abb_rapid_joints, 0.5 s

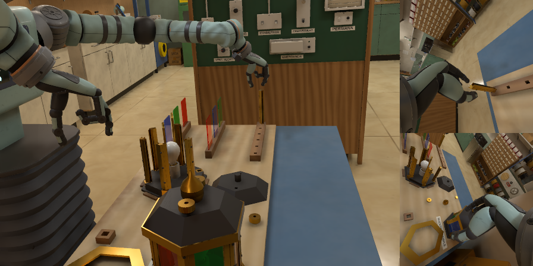R joints 122 97 -121 130 -99 41 -173, 410 -249 290, 0 0 -100, 80 60 0, 40, tips 13 3 104, 13 75 105, 5 37 62. L joints 60 65 -53 64 72 -74 62, 612 503 180, -8 15 -98, -90 -44 1, 15, tips 12 -20 104, 12 -59 105, 5 -36 62. Torso joints 297. Base. Camera 731 -760 491, -24 91 -35, 97 22 -8
T_ROB_R: MoveAbsJ [122.3,96.9,-121.1,130.2,-98.9,41.1,-172.5], vmax, fine, tool0;
T_ROB_R: g_MoveTo 40.2;
T_ROB_R: Set_thumb [12.6,3.2,104.3];
T_ROB_R: Set_index [13.0,75.3,105.3];
T_ROB_R: Set_middle [5.2,36.7,62.0];
T_ROB_L: MoveAbsJ [59.9,65.0,-52.9,64.1,72.0,-74.4,62.1], vmax, fine, tool0;
T_ROB_L: g_MoveTo 15.0;
T_ROB_L: Set_thumb [12.5,-20.1,104.4];
T_ROB_L: Set_index [12.5,-59.3,105.3];
T_ROB_L: Set_middle [5.1,-36.1,62.0];
Set_torso [297.1];
Set_base [0.0,0.0,0.0];

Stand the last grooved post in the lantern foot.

T_ROB_R: MoveAbsJ [122.4,97.0,-121.1,130.2,-98.9,41.2,-172.6], vmax, fine, tool0;
T_ROB_R: g_MoveTo 40.4;
T_ROB_R: Set_thumb [12.5,3.1,105.0];
T_ROB_R: Set_index [13.0,75.1,105.3];
T_ROB_R: Set_middle [5.2,36.7,62.1];
T_ROB_L: MoveAbsJ [60.2,58.7,-54.5,53.0,66.3,-70.4,62.1], vmax, fine, tool0;
T_ROB_L: g_MoveTo 15.1;
T_ROB_L: Set_thumb [12.4,-19.3,104.5];
T_ROB_L: Set_index [12.4,-59.1,105.1];
T_ROB_L: Set_middle [5.3,-35.9,62.0];
